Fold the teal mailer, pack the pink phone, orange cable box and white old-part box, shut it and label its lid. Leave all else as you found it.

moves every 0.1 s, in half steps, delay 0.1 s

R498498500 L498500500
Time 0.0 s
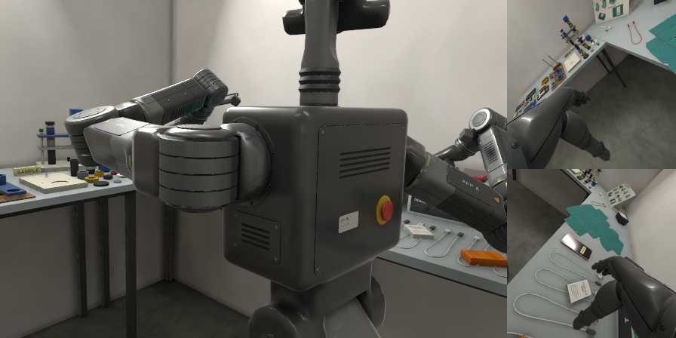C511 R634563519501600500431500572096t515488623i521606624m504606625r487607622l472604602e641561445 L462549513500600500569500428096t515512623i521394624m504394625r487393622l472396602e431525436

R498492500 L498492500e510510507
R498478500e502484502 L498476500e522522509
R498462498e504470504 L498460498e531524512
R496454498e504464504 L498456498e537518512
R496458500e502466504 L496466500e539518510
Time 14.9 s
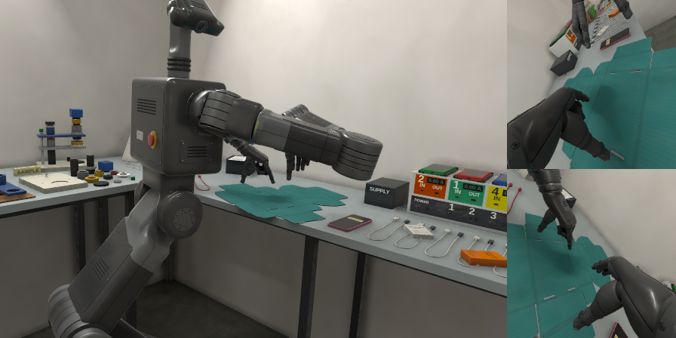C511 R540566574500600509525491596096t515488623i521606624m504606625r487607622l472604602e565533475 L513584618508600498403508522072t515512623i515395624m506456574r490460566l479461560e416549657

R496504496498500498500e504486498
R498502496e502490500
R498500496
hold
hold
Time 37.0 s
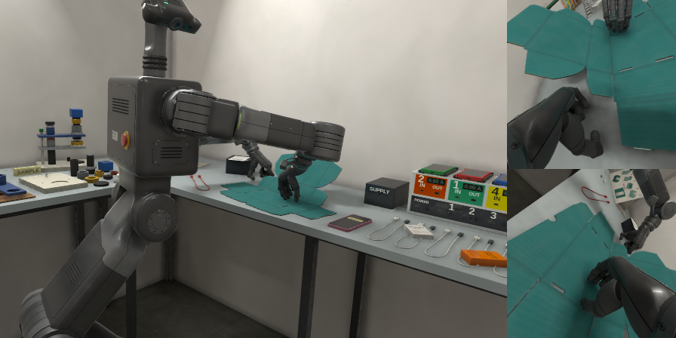C511 R543595600521597513437504578036t515521624i520571625m504573625r488573622l472575609e550530501 L517599672493600496410495543030t516484607i516422607m506456574r490460566l478461560e435548646

R502520494 L509500490
L504500494
Ri501503501
R504518492i501504502
Ri501505502
Ri501505502
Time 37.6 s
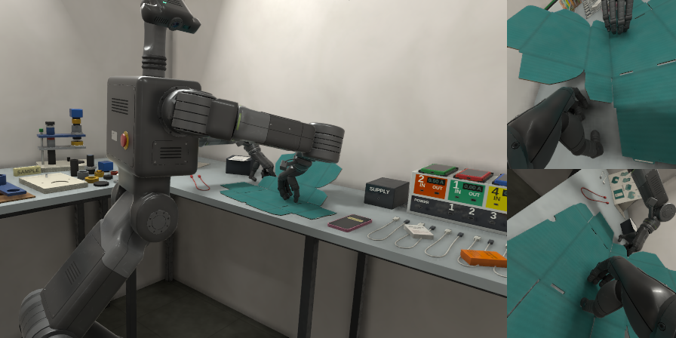C511 R543595600521597514437502578035t515521624i521570624m504573625r488573622l472575609e550531501 L518599670493600496410495542030t516484607i516422607m506456574r490460566l478461560e437548645

L488498493504500500500
Ri501506501 L467498484508498500500
L451492477514496499500
Ri501506501 L452480469518494497500e407504519
Ri501506502 L462472462520492497500
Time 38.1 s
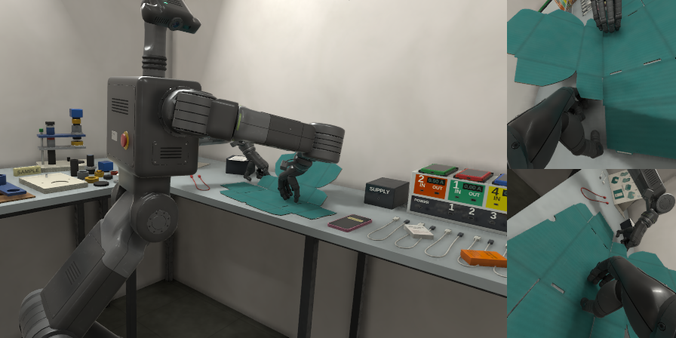C511 R543595600521597514437502578036t515521624i521571625m504573625r488573622l472575609e550531501 L511598667494600503409493540030t516484607i516422607m506456574r490460566l478461560e426551647

Ri501507502 L473470452520492501500
L485470445518492503500
L499470442518492505500
Ri501508502 L509470442516490505500i500500501
L519474443514488505500
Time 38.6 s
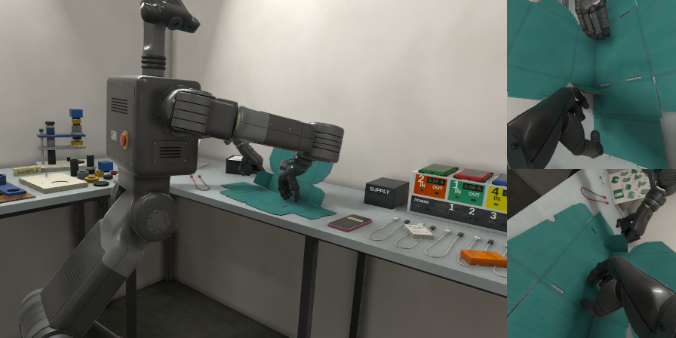C511 R543595600521597514437502578035t515521624i521571625m504573625r488573622l472575609e550531501 L506591657492598518406487532030t516484607i516423607m506456574r490460566l478461560e412549650

Ri502509502 L529484448510486503500
L541492452506482502500
L546504459502480502500
Ri501509501 L550514467500480500500i500499499
L549524477500480500500
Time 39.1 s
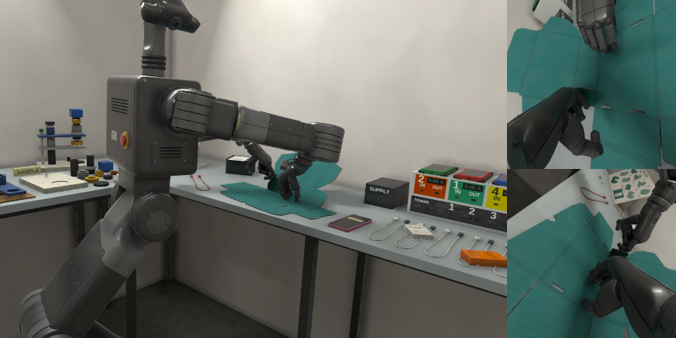C511 R544595600521597514437502578036t515521624i521572626m504573625r488573622l472575609e550531501 L515588643486596523403482514029t516484607i516423608m506456574r490460566l478461560e422551648

L547528489500480500500
L524516497500490500500
Ri501509501 L488490503500508500500
L459472512500518500500i500499500
L447472521500522500500
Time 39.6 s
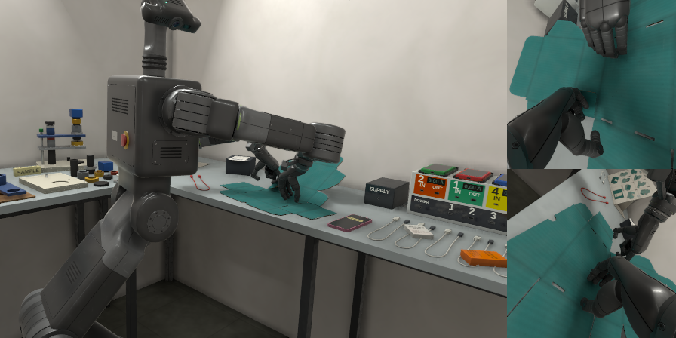C511 R544595599521597514437502578036t515521624i521573625m504573625r488573622l472575609e550531501 L519590641485596522402482509030t516484607i516422607m506456574r490460566l478461560e429553645

L448480529500522500500
L452490539500520500500
L464502542498518500500
L476508543494514500500
L472508526490508497500
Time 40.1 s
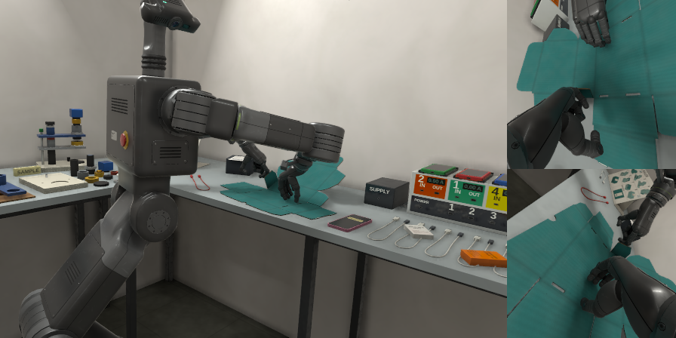C511 R544595599521597514437502578036t515521624i521572625m504573625r488573622l472575609e550531501 L508588650489596524405483526030t516484607i516422607m506456574r490460566l478461560e416549650

L456500498488500493500i500501500
L448498459488492491500
L460498422488488491500
L480502397488486491500
L498504390488486491500e490518491
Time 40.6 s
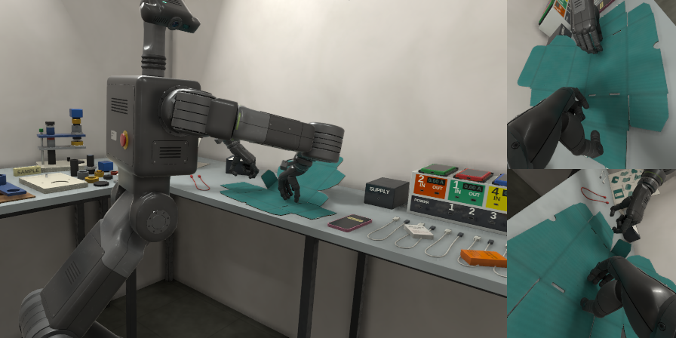C511 R544595599521597514437503578036t515521624i521572625m504573625r488573622l472575609e550531501 L498588644495599515404491525030t516484607i516423607m506456574r490460566l478461560e402549650

L506508386486484491500
Ri501510501 L508508388486484491500
L508508388487486489500
L506510390487486489500
L501520404488486491500
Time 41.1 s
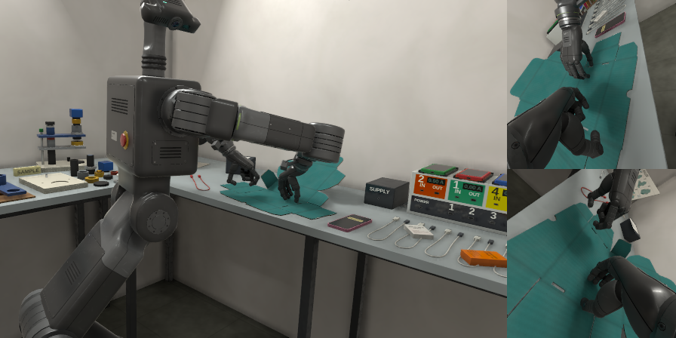C511 R544595599521597514437502578036t515521624i521573625m504573625r488573622l472575609e550531501 L499590612503600503401503511030t516484607i516423607m506456574r490460566l478461560e403557646

L496532430490488493500
Ri501509502 L494536462492492496500
L495526480494496496500
L498512492498498498500
L500506498
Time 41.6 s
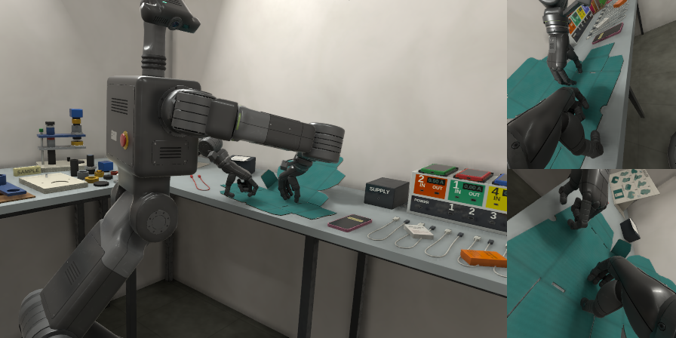C511 R544595599521597514437502578036t515521624i521573625m504573625r488573622l472575609e550531501 L498597598508600497400509502030t516484607i516423607m506456574r490460566l478461560e403567639

hold
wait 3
Ri502509501
L502502504
hold
hold
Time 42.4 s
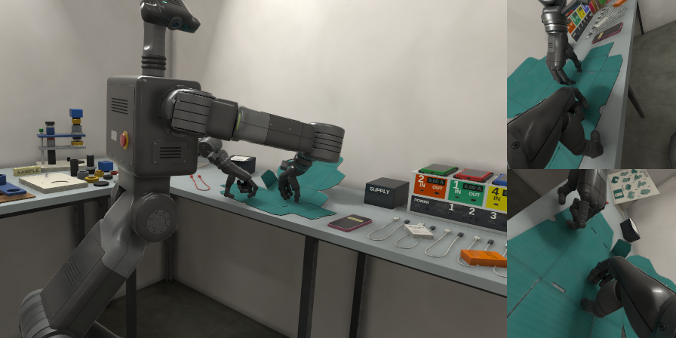C511 R544595599521597514437502578036t515521624i521573625m504573625r488573622l472575609e550531501 L498598598509600497400509502030t516484607i516423607m506456574r490460566l478461560e403568638

hold
L502508502
L506518504
L514514509
L519504513
L515500513
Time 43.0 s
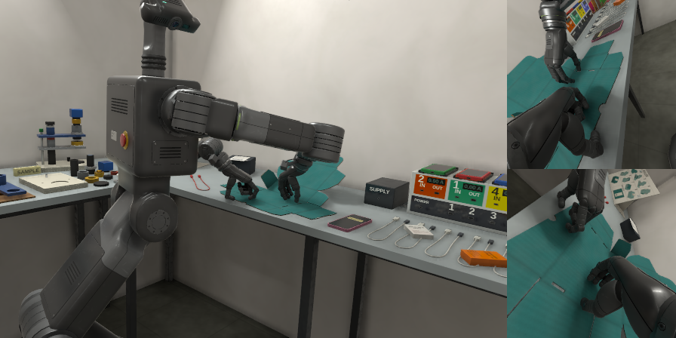C511 R544595599521597514438502578037t515521624i521573625m504573625r488573622l472575609e550531501 L499600599509600497400509502030t516484607i516423607m506456574r490460566l478461560e403568638

L506496506
L496498498t498498499
Ri501508502 L488502491
L492506494t498498499
L502508502t499500500
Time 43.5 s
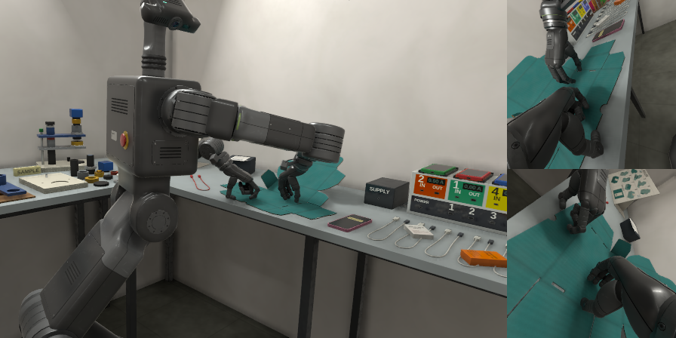C511 R544595599521597514438502578036t515521624i521573625m504573625r488573622l472575609e550531501 L499599599508600497400509502029t516484607i516423607m506456574r490460566l478461560e403568638

Ri501509501 L513506511t500501500
L519504517
L515492513
L509480511
Ri502508501 L513460511t498498499
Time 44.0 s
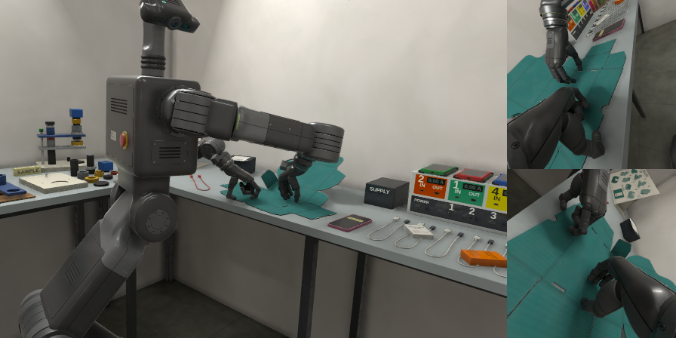C511 R544595599521597514438502578037t515521624i520573626m504573625r488573622l472575609e550531501 L501599600508600497400508502031t518486607i516423607m506456574r490460566l478461560e404568638

L519448515t497497499
L527444518500508498500
L533448518500516500500t497496498
L543456524500524500500
Ri503507501 L548468529500526498500t497495497
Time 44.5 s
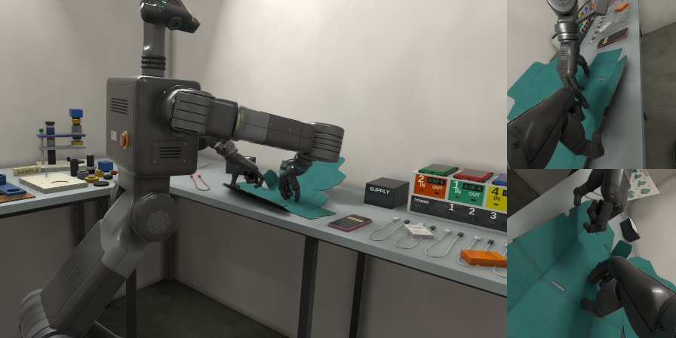C511 R544595600521597514438503578037t515521624i520573626m504573625r488573622l472575609e550531501 L504590603508600496401509506032t517486609i516423607m506456574r490460566l478461560e410563642

L550488533498522494500
L550508531497514490500t497495497
Ri503505501 L548526531498506492500t496497498
L544526533
Ri503503501 L531516524
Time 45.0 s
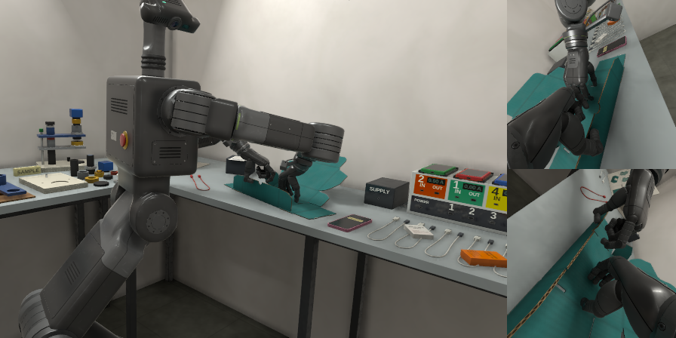C511 R544595600521597514438502578038t515521624i521575626m504573625r488573622l472575609e550531501 L514586609511599494403512522027t516482606i516423607m506456574r490460566l478461560e415561643

L515510513t498501500
Ri502502501 L492496494t498502500
Ri502501501 L469486476
Ri502501500 L456488465t499502500
Ri502501500 L454500463t500502500
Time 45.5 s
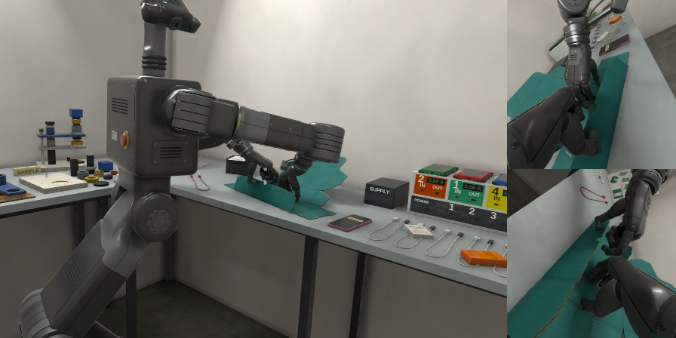C511 R544595600521597514438502578038t515521624i522575626m504573625r488573622l472575609e550531501 L518588612512599494403513522027t514482606i516423607m506456574r490460566l478461560e416561643

Ri501500500 L456514463t501502500
L458516468t501502500
Ri501500501 L456480492t501501500
Ri501499501 L451440517502500504500t501501500
L436442540506500508500t501500500
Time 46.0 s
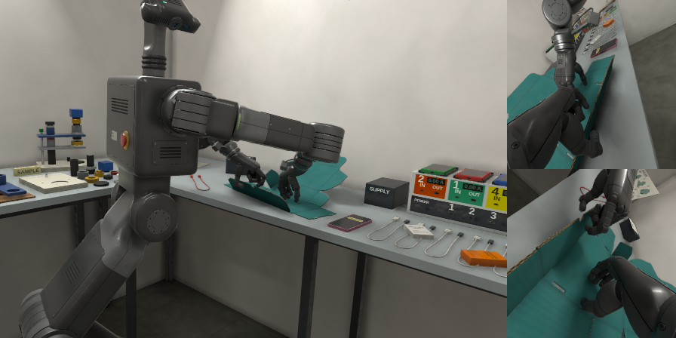C511 R544595600521597514438502578037t515521624i521575625m504573625r488573622l472575609e550531501 L505587604513599494403514522029t515484607i516423607m506456574r490460566l478461560e406561643

L419472554509500515500
R500520492i501499501 L408490561511498517500
Ri501499501 L408496561511498517500
Ri502499501 L408500561511498519500
L415510559511498519500
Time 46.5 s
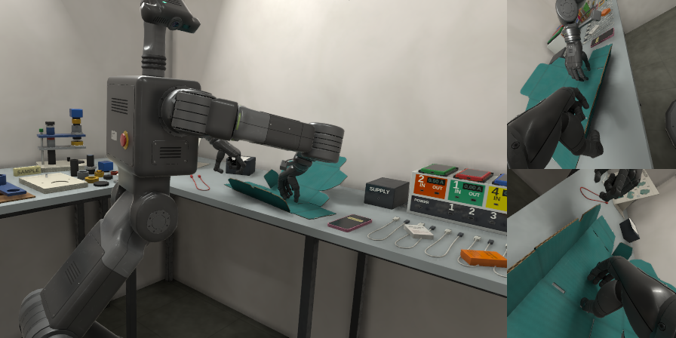C511 R543595600521597514438502578037t515521624i521573626m504573625r488573622l472575609e550531501 L483580618502600502402502522029t516484607i516423607m506456574r490460566l478461560e387544649

Ri502499500 L439544545511498517500
L468576528511498517500
L491578514
L502560506
L504536500
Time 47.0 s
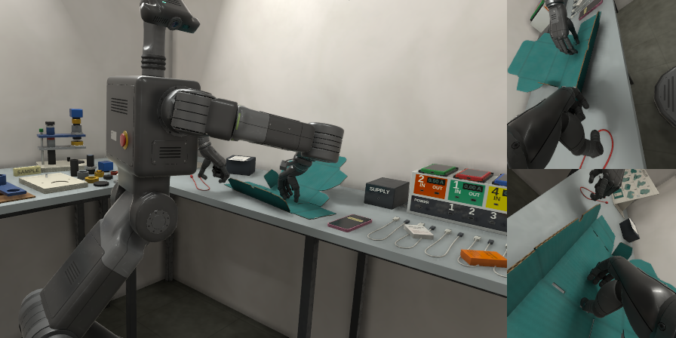C511 R543595600521597514438502578037t515521624i521573625m504573625r488573622l472575609e550531501 L469592628488599511403487519029t516484607i516423607m506456574r490460566l478461560e377537648

L504518498
Ri501498500 L504506500502500500500
hold
hold
hold
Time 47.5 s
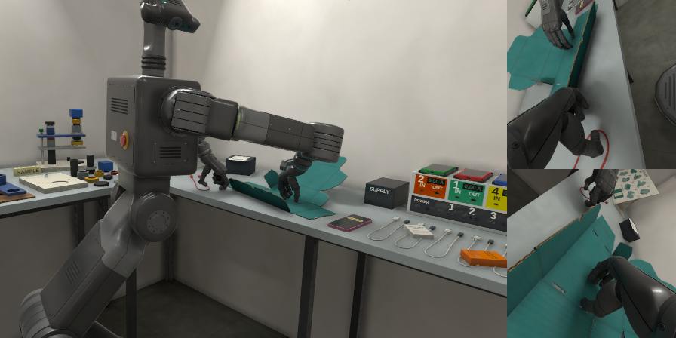C511 R543595600521597514438502578037t515521624i521573625m504573625r488573622l472575609e550531501 L470597629488599512403486519029t516484607i516423607m506456574r490460566l478461560e377539648

hold
hold
Ri501497501 L502498496
hold
L502498496
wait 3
Ri502498500 L515498519500506502500
L530498540500512502500e524506507
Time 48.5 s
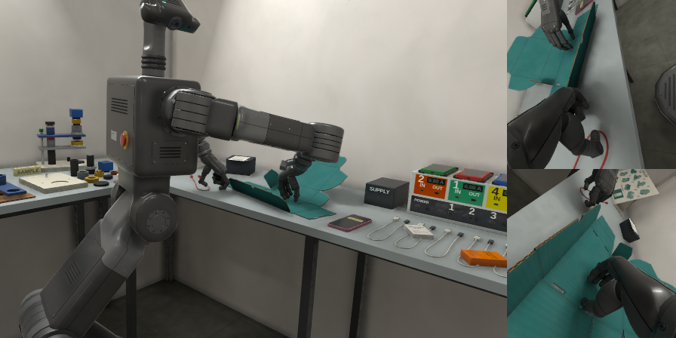C511 R543595600521597514438502578036t515521624i521572626m504573625r488573622l472575609e550531501 L470597628488599512403486519029t516484607i516423607m506456574r490460566l478461560e377539648

L539492550502512506500
L540482544503508510500
L542472532503508510500
Ri501497500 L549468521501508510500i499499500
L556468507499510510500
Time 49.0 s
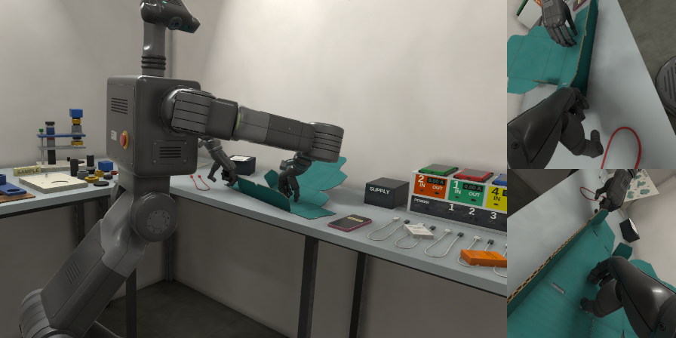C511 R543595600521597514438502578036t515521624i521573626m504573625r488573622l472575609e550531501 L478594639484598514406480528029t516484607i516423607m506456574r490460566l478461560e387543650

L556472493500512508500i499498501
L553480479500518506500
L550486467498522506500
L541494456496526506500i500499500
Ri501498499 L531502450494532506500
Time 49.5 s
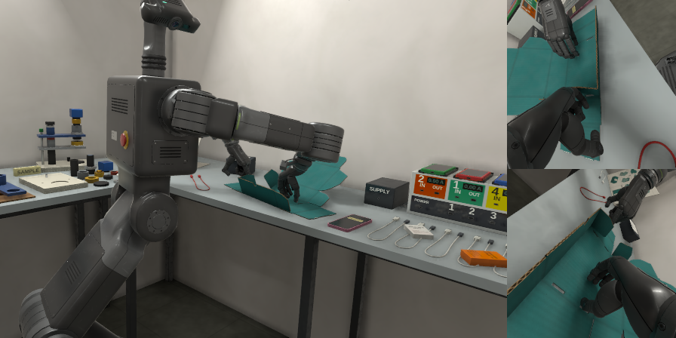C511 R543595600521597514438502578036t515521624i521572626m504573625r488573622l472575609e550531501 L491588636479596516412474541029t516484607i516422608m506456574r490460566l478461560e406548651

L517514447492536506500
L505520450492534506500i500500499
L498518464494526504500
Ri501497501 L497510480
L502494508502492498500
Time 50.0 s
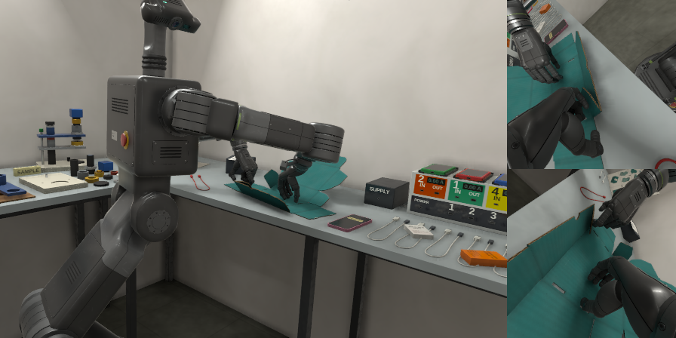C511 R543595600521597514438502578037t515521624i521573624m504573625r488573622l472575609e550531501 L495591625479597516429474565029t516484607i516422607m506456574r490460566l478461560e416552648

L504478530506474496500
Ri501497501 L497476546508466494500
L487482551508464494500
L475492549508468494500
Ri501497500 L468500540506474496500
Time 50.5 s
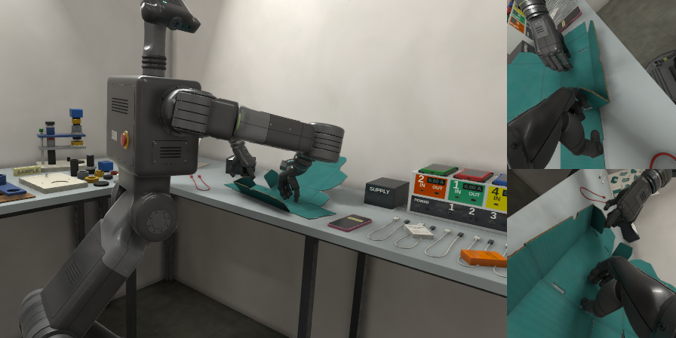C511 R543595600521597514438502578036t515521624i521573625m504573625r488573622l472575609e550531501 L494588633479596516416474548030t516484607i516422607m506456574r490460566l478461560e411549650

L468506532504480494500i500501500
L474506535503482490500
L495502556503484482500
Ri502497500 L516500577506484472500
L523508587508484466500
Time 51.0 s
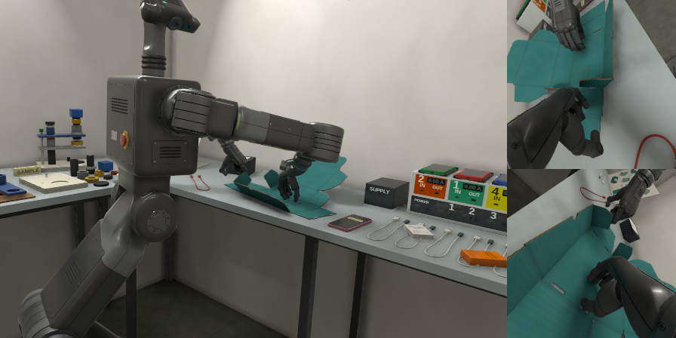C511 R543595600521597514438502578036t515521624i521572625m504573625r488573622l472575609e550531501 L488589644484598516407480530029t516484607i516422607m506456574r490460566l478461560e398546651

L519518583508484466500
L508530563506486470500
L500536534505490476500
L495530514505494484500
L498516504502496492500
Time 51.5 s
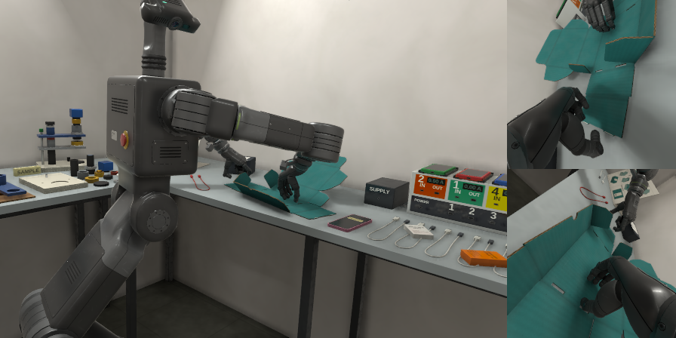C511 R543595600521597514438502578036t515521624i521572625m504573625r488573622l472575609e550531501 L492594662507598519402503518029t516484607i516423607m506456574r490460566l478461560e388547648

Ri501497500 L502506500
hold
hold
hold
L502508496
L504516494
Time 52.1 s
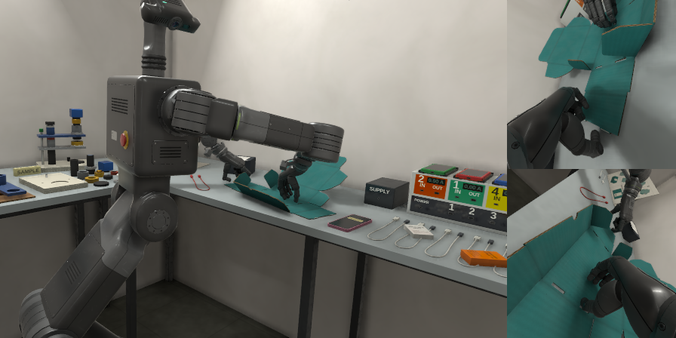C511 R543595600521597514438502578036t515521624i521572625m504573625r488573622l472575609e550531501 L492597663512597521402508516029t516484607i516423607m506456574r490460566l478461560e387548648

L511514487
Ri501497501 L515502481
L511494483e504498502
L504492492
Ri501502501 L498494506t503499500
